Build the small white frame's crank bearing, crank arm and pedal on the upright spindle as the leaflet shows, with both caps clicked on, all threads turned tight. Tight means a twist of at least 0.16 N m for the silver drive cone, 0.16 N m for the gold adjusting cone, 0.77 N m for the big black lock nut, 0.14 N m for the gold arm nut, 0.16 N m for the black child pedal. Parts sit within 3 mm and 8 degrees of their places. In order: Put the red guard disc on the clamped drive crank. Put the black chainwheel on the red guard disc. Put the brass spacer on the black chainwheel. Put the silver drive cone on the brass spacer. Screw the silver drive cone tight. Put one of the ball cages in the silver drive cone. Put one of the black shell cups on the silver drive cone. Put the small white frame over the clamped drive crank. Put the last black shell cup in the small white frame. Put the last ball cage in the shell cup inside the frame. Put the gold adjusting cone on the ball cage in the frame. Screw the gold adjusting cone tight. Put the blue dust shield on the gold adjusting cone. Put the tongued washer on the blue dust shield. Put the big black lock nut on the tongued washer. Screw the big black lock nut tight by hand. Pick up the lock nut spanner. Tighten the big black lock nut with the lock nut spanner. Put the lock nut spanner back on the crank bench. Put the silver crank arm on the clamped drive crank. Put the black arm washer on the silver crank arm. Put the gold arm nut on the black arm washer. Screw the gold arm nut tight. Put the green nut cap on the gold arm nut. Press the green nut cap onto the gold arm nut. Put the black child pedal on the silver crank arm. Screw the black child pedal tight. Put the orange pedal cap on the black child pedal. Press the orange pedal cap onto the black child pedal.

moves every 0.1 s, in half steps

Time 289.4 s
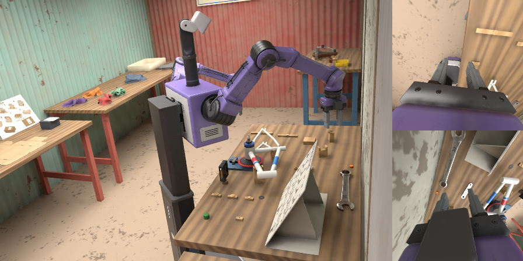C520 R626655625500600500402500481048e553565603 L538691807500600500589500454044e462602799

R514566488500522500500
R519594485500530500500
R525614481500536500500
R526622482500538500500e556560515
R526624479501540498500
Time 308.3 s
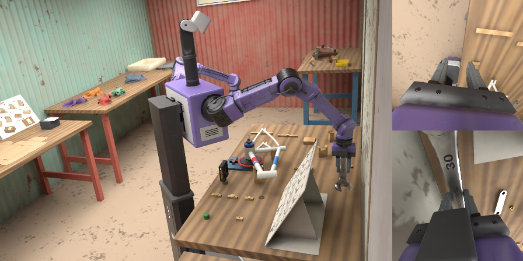C520 R634708617499600500407499537031e575595605 L538691807500600500589500454044e462602799

R500508500498500499500
R500522500
R499548502500500497500
R500568503
R500580500
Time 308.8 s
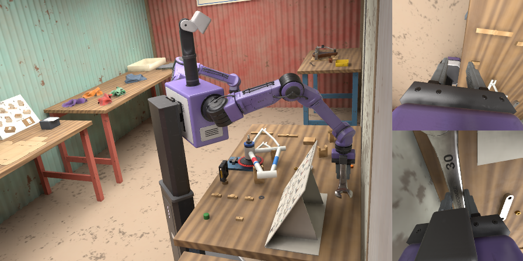C520 R634718618500600500407500537031e577600606 L538691807500600500589500454044e462602799

R500578500
R500562500
R499546502498502499500
R499528502
R497516500
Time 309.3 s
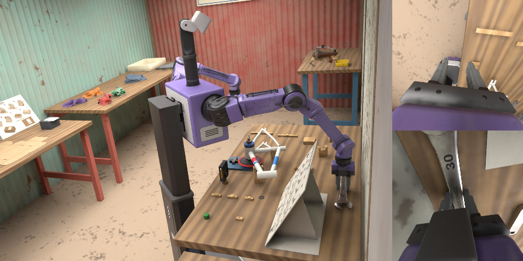C520 R634731618500600499407500538031e580612609 L538691807500600500589500454044e462602799

hold
hold
hold
R498502499500500500514
hold
hold
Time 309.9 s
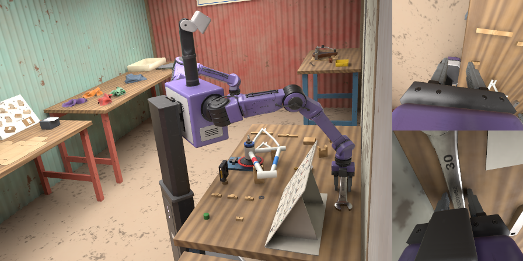C520 R634731618500600500407500538045e580613609 L538691807500600500589500454044e462602799

R500500500
R500492500
R500480500e496482492
R500454500e491460486
R500424500
R496406505
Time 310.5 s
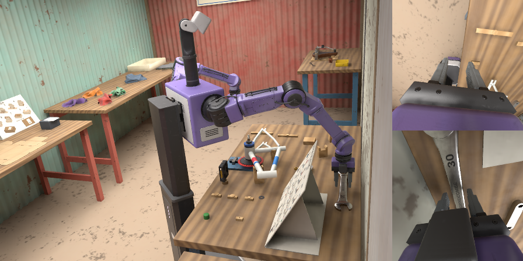C520 R634724618500600499407501538045e579606607 L538691807499600500589500454044e462602799

R491406516500500500500
R479430537
R463466565500502500500
R451498591
R441518606500504500500e495484566
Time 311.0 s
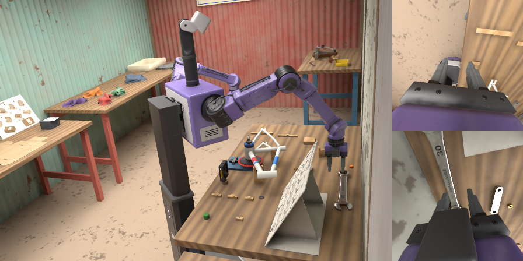C520 R628711628501600500408501538045e575592613 L538691807500600500589500454044e462602799

R438526614
R435530614502504501500
R437530613
R439528609502504501500e480506598
R447524593e476508595
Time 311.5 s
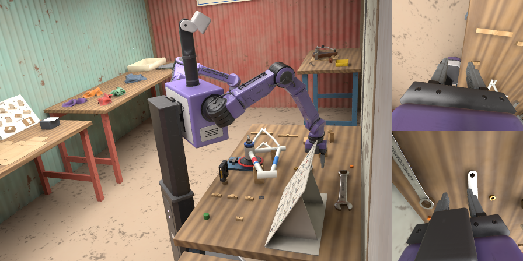C520 R614717654501600500409501541045e573592632 L538691807500600500589500454044e462602799

R459518570500502500500
R477510540
R491504518
hold
hold
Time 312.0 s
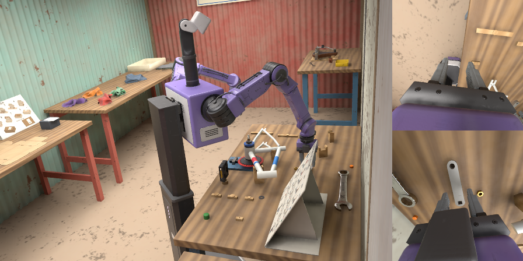C520 R608720664501600500409501542045e569593642 L538691807500600500589500454044e461602799

hold
hold
hold
R500504500
R501512498
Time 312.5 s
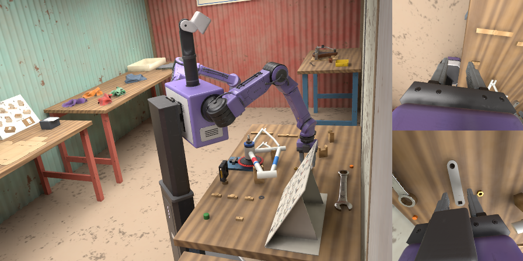C520 R608720664501600500409501542045e570594642 L538691807500600500589500454044e461602799

R501526498
R500536497
R498542499
R500542497
R501534498
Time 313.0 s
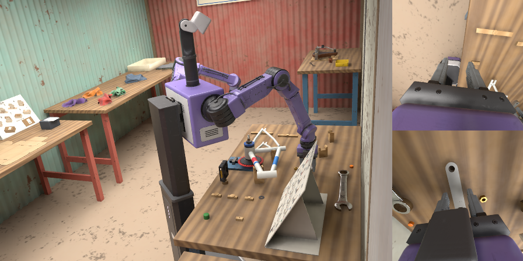C520 R608728664500600500409501542045e571600644 L538691807500600500589500454044e461602799

R501522498
hold
R500504500
hold
R500500500502500501460
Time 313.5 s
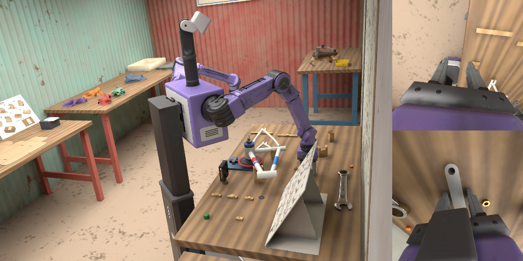C520 R609731664501600500409501542045e572603644 L538691807500600500589500454044e461602799

R500500500502500501460
R500500500500500500472
hold
R500500500500500500500
hold
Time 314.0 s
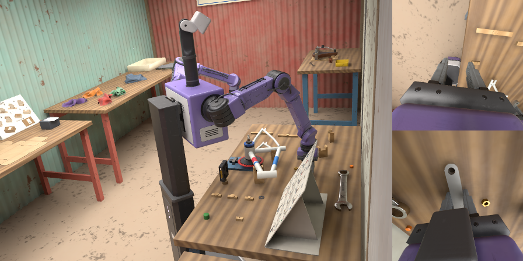C520 R609731664500600500409500542027e572603644 L538691807500600500589500454044e461602799

hold
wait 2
R500486500
R496472502500498500500
R483448512500484500500
R462428526500464500500
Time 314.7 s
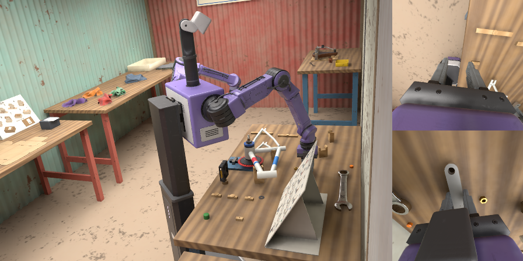C520 R608727664500600500408500539027e571599643 L538691807499600500589501454044e461602799

R436414544500440500500
R415408558500420500500e455414503
R405406566499410502500e450416500
R403404567499406502500e446420494
R402406566499406502500e446428492
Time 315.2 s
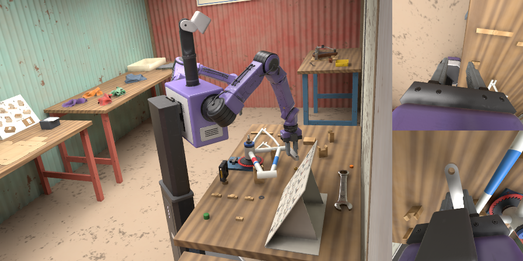C520 R590706677501600500402501480027e560579644 L538691807499600500589500454044e462602799

R402408566500408500500e448436486
R405412566500410500500
R409420564499416502500
R415432558499424502500
R423446554500434503500
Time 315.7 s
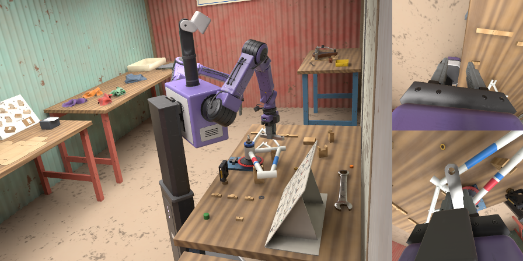C520 R568686692501600500438500422027e549567642 L538691807500600500589500454044e462602799

R440462542500448503500
R457474530502464501500
R478486516500480500500
Re505502496
R499498502
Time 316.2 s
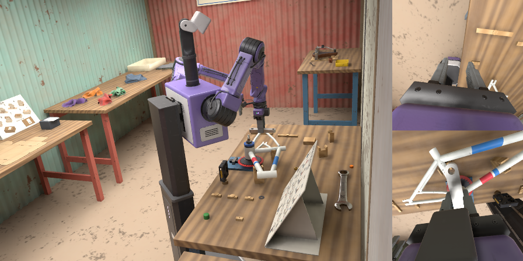C520 R559681698500600500461500408027e547565641 L538691807500600500589500454044e462602799

hold
hold
hold
hold
R482508507
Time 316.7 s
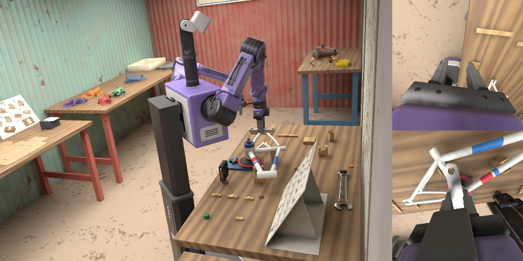C520 R559681698500600500461500408027e548565641 L538691807500600500589500454044e462602799

R469520511502500501500
R466528512
R476530509
R488530506
R496528502
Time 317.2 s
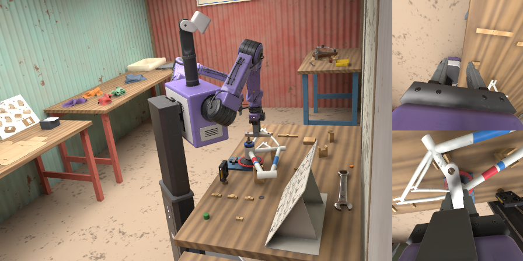C520 R553688700500600500461500408027e546567647 L538691807500600500589500454044e462602799

R501522498
R501516498
R501510498
R501508498
R501510498
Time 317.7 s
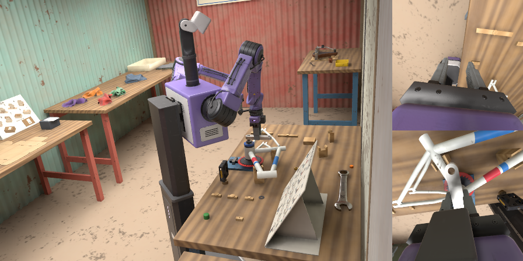C520 R554691700500600500461500408027e547569649 L538691807500600500589500454044e462602799

R500514500
R499514502
R497514500
hold
R498504499
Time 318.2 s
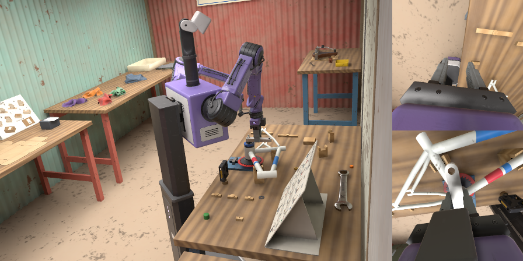C520 R554694700500600500461500408027e547571651 L538691807500600500589500454044e462602799

hold
hold
R498500499500500500514
hold
hold
R500500500
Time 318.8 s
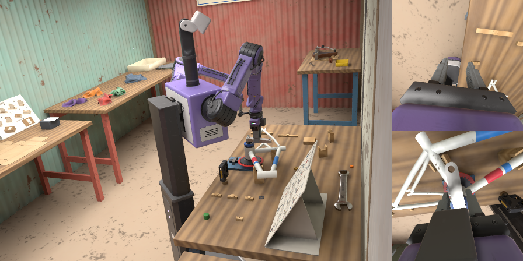C520 R553694700500600501461500408041e547571651 L538691807500600500589500454044e462602799

R502492501
R502478501
R501456498500498500500
R498436496500492500500e498470456
R499438489500474500500e507476448
